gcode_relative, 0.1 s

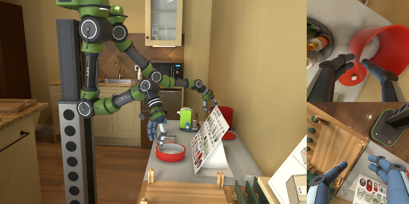R 378 -356 233, 0 -1 -100, -56 83 0, 49, tips 0 -34 146, 12 33 147, -12 32 147. L 738 502 151, 26 6 -96, 93 24 27, 18, tips 0 18 146, 12 -16 146, -12 -17 146. Base. Camera 441 -1425 656, -7 97 -23, 100 8 1

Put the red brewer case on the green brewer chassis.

T1 G91 G1 X0.0 Y0.0 Z0.0 A0.0 B0.0 C0.0 S49.7
T2 G91 G1 X0.0 Y0.0 Z0.0 A0.0 B0.0 C0.0 S18.0
